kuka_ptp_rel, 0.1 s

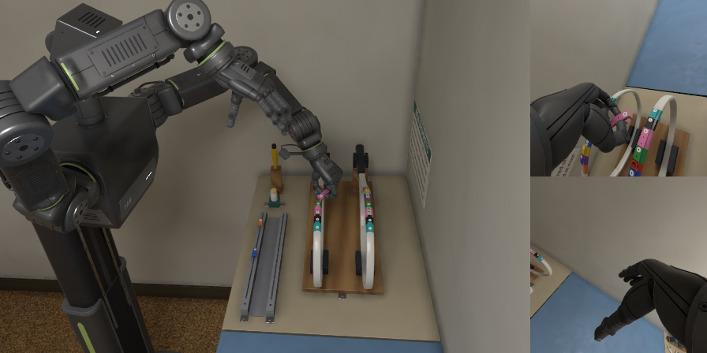R joints 161 31 -125 90 -60 76 -133, 483 -143 722, 0 0 -100, 100 0 0, 81, tips 13 -10 103, 18 89 104, 3 90 105, -11 90 102, -24 88 86. L joints 103 50 -115 102 80 -44 28, 555 182 332, -8 4 -100, -86 50 9, 2, tips 15 -28 90, 15 -48 92, 6 -38 53, -8 -34 48, -18 -34 43. Torso joints 892. Base. Camera 683 -836 1097, -23 80 -56, 97 22 -8

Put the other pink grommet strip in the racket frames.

R: PTP_REL {A1 0.00, A2 0.02, A3 -0.01, A4 0.05, A5 -0.02, A6 -0.03, A7 0.02}
L: PTP_REL {A1 -1.74, A2 -3.18, A3 0.15, A4 -4.78, A5 -4.30, A6 -1.63, A7 8.61}
L: GRIP(0.0)
